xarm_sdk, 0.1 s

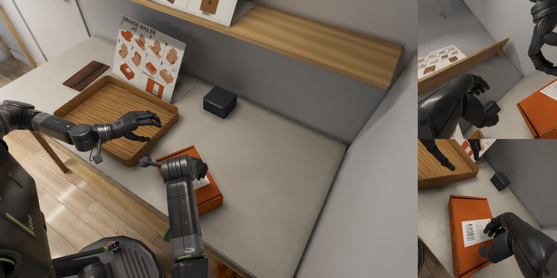R 463 -18 136, -7 -8 -99, 71 70 -11, 31, tips 15 24 124, 21 70 126, 4 70 125, -13 71 122, -27 73 109. L 433 196 182, 76 -12 -64, -63 9 -77, 62, tips 15 -8 124, 22 -85 125, 4 -86 125, -13 -86 122, -27 -88 109. Base. Camera 308 -417 894, 31 54 -78, 87 -49 1
right.set_servo_cartesian([463.2, -18.1, 135.9, -173.9, 0.2, 134.4])
right.set_gripper_position(276)
right.move_thumb(15.2, 23.8, 124.4)
right.move_index(21.4, 70.0, 125.7)
right.move_middle(4.2, 69.8, 125.4)
right.move_ring(-12.7, 70.6, 121.6)
right.move_little(-27.2, 72.6, 109.2)
left.set_servo_cartesian([433.2, 196.4, 182.2, -129.8, -0.2, -98.7])
left.set_gripper_position(549)
left.move_thumb(14.9, -8.5, 124.5)
left.move_index(21.5, -85.4, 125.1)
left.move_middle(4.0, -85.5, 125.0)
left.move_ring(-12.5, -86.0, 121.7)
left.move_little(-27.4, -88.1, 109.3)
base.move(0.0, 0.0, 0.0)

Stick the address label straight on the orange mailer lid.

right.set_servo_cartesian([474.3, -36.1, 147.1, -175.5, 0.4, 133.4])
right.set_gripper_position(339)
right.move_thumb(14.9, 21.2, 124.3)
right.move_index(21.4, 72.8, 125.8)
right.move_middle(4.3, 72.7, 125.4)
right.move_ring(-12.7, 73.9, 121.6)
right.move_little(-27.2, 75.9, 109.1)
left.set_servo_cartesian([433.5, 196.1, 181.7, -129.8, -0.2, -98.6])
left.move_thumb(15.0, -8.0, 124.4)
left.move_index(21.5, -85.7, 125.1)
left.move_middle(4.0, -85.7, 125.0)
left.move_ring(-12.5, -86.2, 121.7)
left.move_little(-27.3, -88.2, 109.1)
